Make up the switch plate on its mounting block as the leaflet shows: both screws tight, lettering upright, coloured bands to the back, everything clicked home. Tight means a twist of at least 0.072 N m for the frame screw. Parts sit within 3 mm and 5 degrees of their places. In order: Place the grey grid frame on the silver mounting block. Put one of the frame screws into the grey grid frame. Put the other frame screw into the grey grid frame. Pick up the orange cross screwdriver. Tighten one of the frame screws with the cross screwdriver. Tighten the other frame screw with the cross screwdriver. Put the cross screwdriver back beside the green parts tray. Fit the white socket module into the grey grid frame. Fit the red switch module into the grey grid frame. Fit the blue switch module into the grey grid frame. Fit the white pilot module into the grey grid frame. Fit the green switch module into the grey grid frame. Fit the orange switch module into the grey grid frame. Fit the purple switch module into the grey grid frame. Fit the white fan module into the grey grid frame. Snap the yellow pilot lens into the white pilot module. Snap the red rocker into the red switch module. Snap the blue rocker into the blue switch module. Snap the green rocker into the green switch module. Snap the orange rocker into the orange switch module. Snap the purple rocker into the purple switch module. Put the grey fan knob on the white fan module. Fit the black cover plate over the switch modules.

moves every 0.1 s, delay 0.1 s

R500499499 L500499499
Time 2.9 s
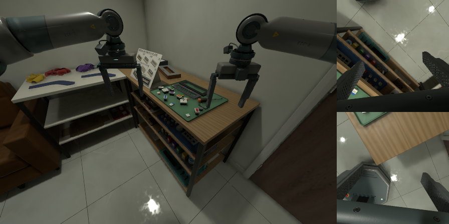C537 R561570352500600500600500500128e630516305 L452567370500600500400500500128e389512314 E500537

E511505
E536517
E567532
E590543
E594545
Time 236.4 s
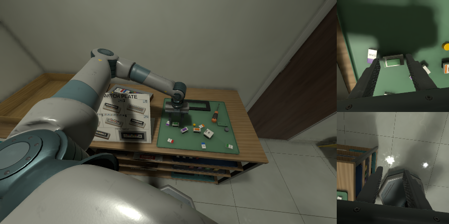C550 R652608253500600501489500401044e656549168 L512658358499600500600501494058e433560367 E527550

L499505499
hold
hold
hold
L499499500500500500460
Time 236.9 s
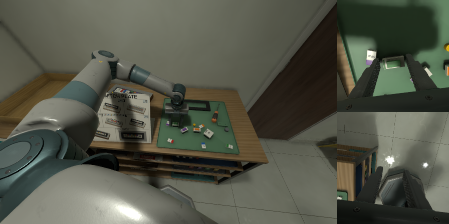C550 R652608253500600501489500401044e656549168 L512660358500600500600500494058e433562367 E527550

L499499500500500500460
L499499500500500500460
L499499499500500500490
L499499499500500500490
L499499499500500500490
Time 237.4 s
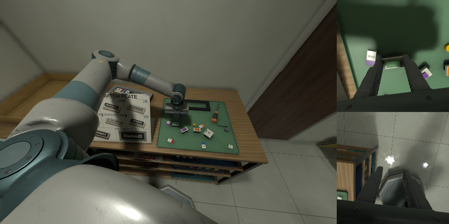C550 R652608253500600501489500401044e656549168 L512660358500600500600500494045e433562367 E527550

hold
hold
hold
hold
L498488500
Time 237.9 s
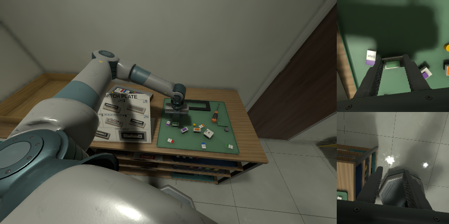C550 R652608253500600501489500401044e656549168 L512659358499600500600501494045e434562367 E527550

L498474501500502500500
L496453506500510500500e493469501
L493439513500520500500
L486439532500529500500
L477449550499534500500
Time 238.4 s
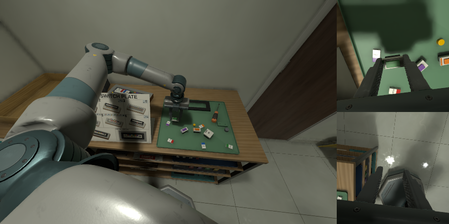C550 R652609253500600501489500401044e656549168 L511644362500600501598500478045e430552367 E527550

L467467566499536500500
L458482573500538500500
L448493572500539500500e464497490
L439498566501539500500e464499489
L430499558501539500500e459500486
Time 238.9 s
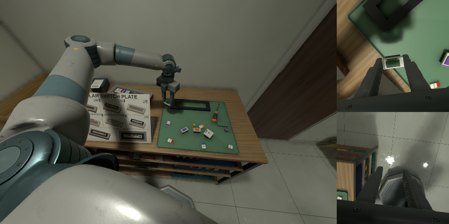C550 R652609253500600500489500401044e656549167 L495636387500600499575500434045e416548363 E527550

L423499551501539500500e455502483
L419499545501539500500e455503481
L417499542501539500500e457502480
L416500540500539500500e461502480
L416499540500539500500e467503482
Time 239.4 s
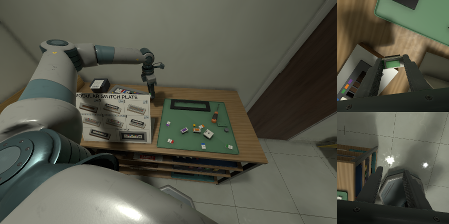C550 R652610253500600500489500401044e656549167 L468637404500600500538500407045e402549357 E527550

L416499539500539500500e473502484
L417500539501539501500
L419504538501538501500
L424509535501536501500
L442517526501528501500
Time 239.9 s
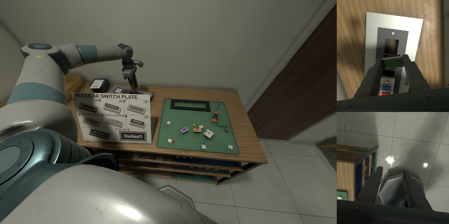C550 R652609253500600501489501401044e657549168 L437637420500600500487500401045e391550351 E527550

L462522517501519500500
L482519507
L493512502
hold
hold
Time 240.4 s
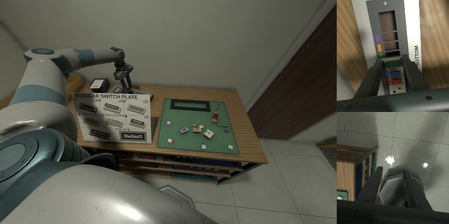C550 R652609253500600500489500401044e657549167 L424644425500600500467500406045e390554350 E527550

hold
L500499499
hold
L501498499
L502498498
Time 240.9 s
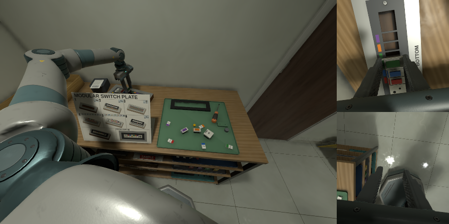C550 R652609253500600500489500401044e657549167 L424644425500600500467500406045e390554350 E527550

hold
hold
L500499499
hold
hold
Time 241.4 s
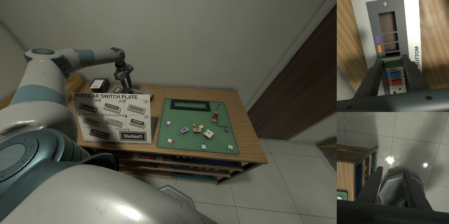C550 R652609253500600500489500401044e657549167 L425644425500600500467500406045e390554350 E527550

L500508499500501500500
L500515499
L499518499
L499515499
L499511500
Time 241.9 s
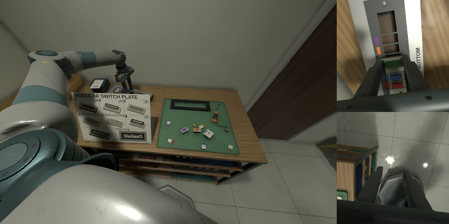C550 R652609253500600500489500401044e657549167 L425649425500600500466500406045e391556351 E527550

L499510499
L500510499
L500510499
L500513499
L499516499
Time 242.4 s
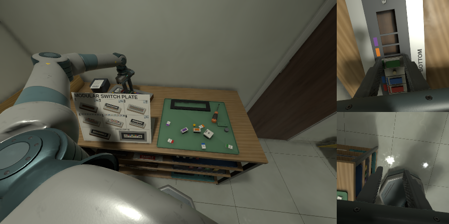C550 R652609253500600501489501401044e657549168 L425652426500600500466500406045e392557352 E527550

L499516499
L499517499
L499517499
L499512499
L499505499
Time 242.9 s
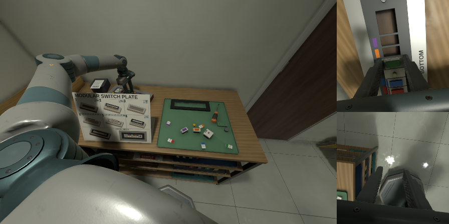C550 R652609253500600501489501401044e656549169 L425654427500600501466501406045e393559353 E527550

L499499499
L499497499
hold
hold
hold
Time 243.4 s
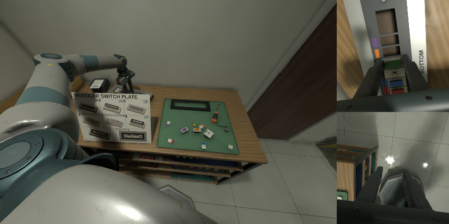C550 R652609253500600500489500401044e657549168 L425654425500600500466500406045e392558351 E527550

hold
hold
L500499499
hold
hold
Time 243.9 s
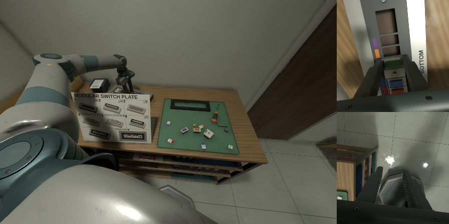C550 R652609253500600501489500401044e657549167 L425654425500600500466500406045e392558351 E527550

hold
L499499499500500500510
hold
hold
hold
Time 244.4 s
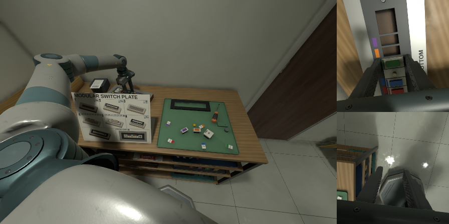C550 R652609253500600500489500401044e657549167 L425654425500600500466500406055e392558351 E527550

L500495499
L500484499
L507475495500496501500
L525472486500489500500
L546476477500481500500
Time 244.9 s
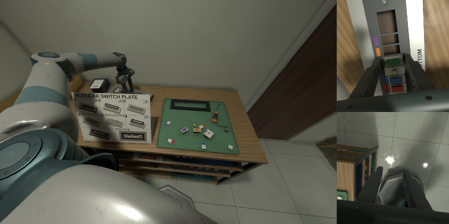C550 R652609253500600500489500401044e657549167 L426649425500600500468500405055e392557351 E527550

L563484469500475500500
L572491464500472500503
L576496462499470500500e521494513
L578498460499469500500
L579499460499468500500
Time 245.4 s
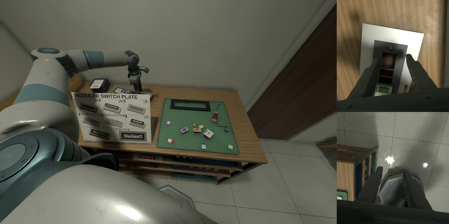C550 R652609253500600500489500401044e657549168 L453644412499600500505500400058e396553354 E527550

L579499460500468500500
L578500460500468499500
L578499459500469499500
L577499458500469499500e548501519
L576499455500469499500e550499518
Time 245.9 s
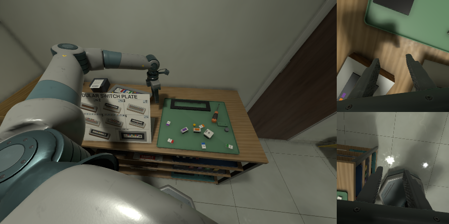C550 R652609253500600500489500401044e656549168 L481644398499600500541501409058e407553359 E527550

L574499453500468499500
L571499449500468499500
L569499446499468500500
L567499443499468500500
L565499441500469500500e560504508
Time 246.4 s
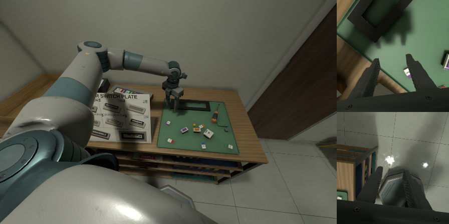C550 R652609253500600500489500401044e656549168 L509644380499600500575501434058e426553366 E527550

Re501498502 L564500440500469499500e562504506
L563500439500469499500
L561505440500468499500
L558511443500469500500
L550519450500472500500
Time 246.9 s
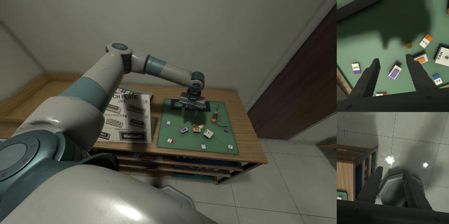C550 R652609253500600501489500401044e656549168 L534645357499600500595501470058e450556368 E527550

L535526465500479499500
L519526479500487499500
L507519491500493499500
hold
L500503499
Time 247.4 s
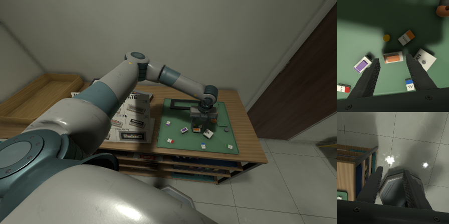C550 R651609253500600501489500401044e656549168 L545654346499600500600501493058e466563366 E527550

hold
hold
hold
hold
hold
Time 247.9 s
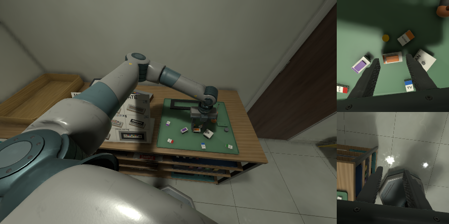C550 R651609253500600501489500401044e656549168 L546654346500600500600500494058e466564366 E527550

L497499500
L497499500
hold
hold
hold
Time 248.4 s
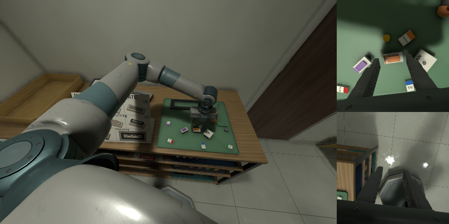C550 R651609253500600501489500401044e656549168 L545654346500600500600500493058e466564366 E527550

L499504501e501499500
L499510501
L499514501
L499516501
L499513500
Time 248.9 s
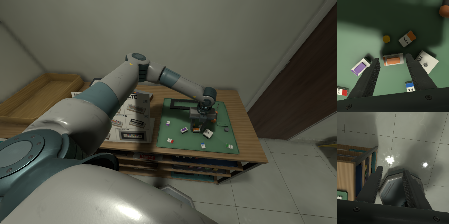C550 R651609253500600501489500401044e656549168 L545657347500600500600500493058e466565366 E527550

L499509500
hold
hold
hold
L499500500500500500460
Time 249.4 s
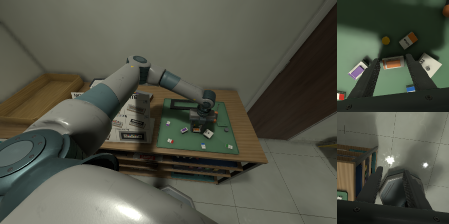C550 R651609253500600501489500401044e656549168 L546660347500600500600500493058e467567366 E527550

L499500500500500500460
L498500500500500500460
L499500499500500499490
L499500499500500499490
L499500499500500500490
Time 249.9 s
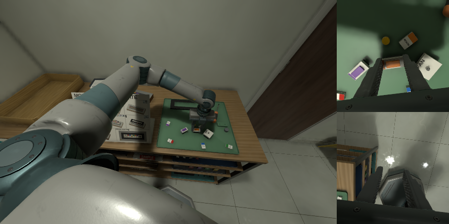C550 R651609253500600501489501401044e656549168 L546660347500600500600500493045e467567366 E527550

hold
hold
hold
hold
hold
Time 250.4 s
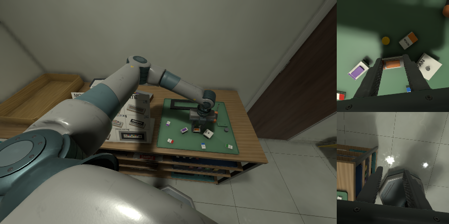C550 R651609253500600501489500401044e656549168 L546660347500600500600500493045e467567366 E527550

L498489500
L498476500500501500500
L495456503500507499500
L488441506500515500500
L473439516500523500500
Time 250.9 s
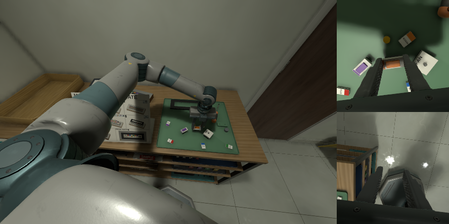C550 R651609253500600501489500401044e656549168 L545650348500600500599500488045e464561367 E527550

L456446527500527500500
L442463537499530500500e438473505
L432479544499531500500e430483501
L428490547500531500500e428490497
L426496547500531501500e428494492
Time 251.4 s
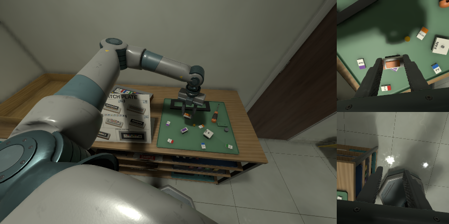C550 R651609253500600501489501401044e656549168 L527636359500600500589500455045e447551368 E527550

L426498547500531500500e431496489
L426499547500532501500e436497487
L426499548500532500500e439499484
L425500548500532500500e443498482
L425501548501531500500
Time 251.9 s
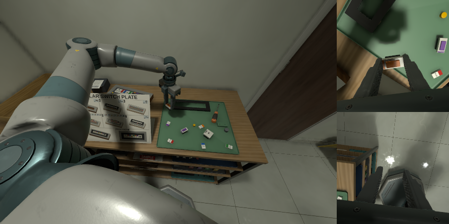C550 R652609253500600501489501401044e656549167 L499636378500600499563499422045e420550364 E527550

L425500547501532500500
L426498548501532500500
L426498548501532501500
L426499548500532501500
L426499547500532501500e474501485
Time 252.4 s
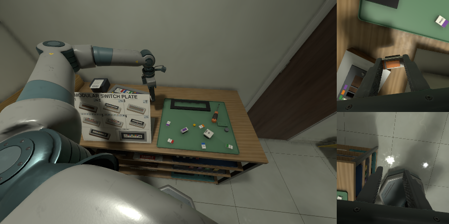C550 R652609253500600501489501401044e657549168 L468635399500600500522500402045e397550355 E527550

L426500547500532500500e478501487
L426500547501531500500e482500489
L427501546501531500500
L432503543501529500500
L445507535501524501500
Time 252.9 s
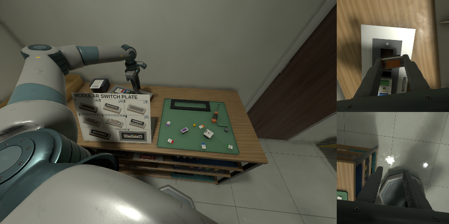C550 R652609253500600501489500401044e657549168 L443636415500600499484499401045e391550351 E527550

L460511525501517501500
L478513514
L490514506
L496514502
L499513500
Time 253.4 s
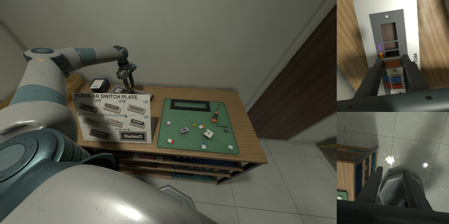C550 R652609253500600500489500401044e657549167 L430641423499600500466499406045e391553350 E527550

hold
hold
L500501499
hold
hold
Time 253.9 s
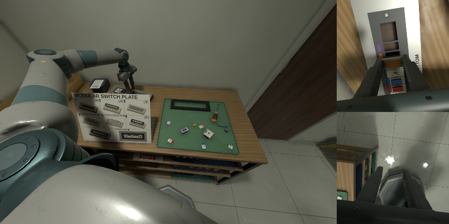C550 R652609253500600500489500401044e657549167 L430644423499600500466500406045e391554351 E527550

hold
hold
L501499498
hold
hold
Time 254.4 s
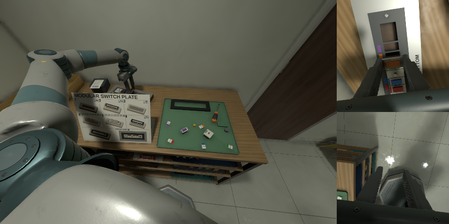C550 R652609253500600500489500401044e657549167 L430644423499600500466500406045e391555351 E527550

hold
L500506499500500499500
L500512500
L500513500
hold
